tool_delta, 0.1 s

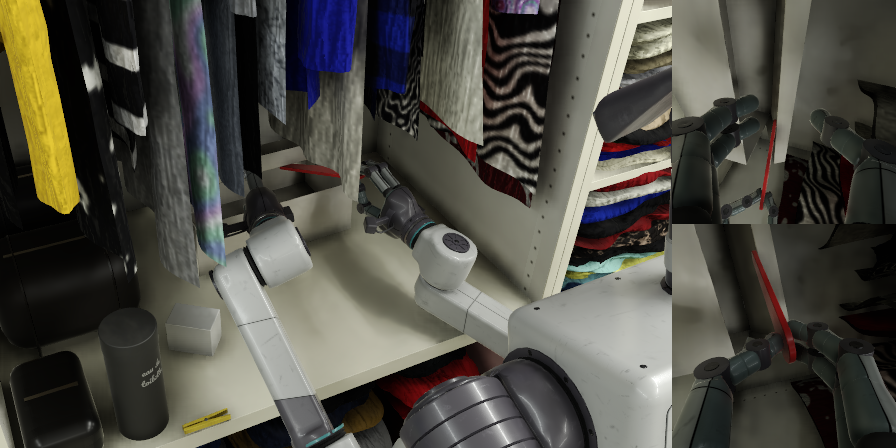R 65 735 1132, -63 -16 76, 18 -98 -6, 0, tips 0 -8 143, 12 9 145, -12 10 145. L -110 716 1044, -26 21 94, -16 -97 18, 46, tips 0 33 145, 12 -30 146, -12 -30 146. Camera 910, 2 60 80, 100 -4 0

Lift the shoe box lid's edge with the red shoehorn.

R500500500500500500499t500513494i500485492m500482491 L499500501500500500506t500502500i500496501m500497500
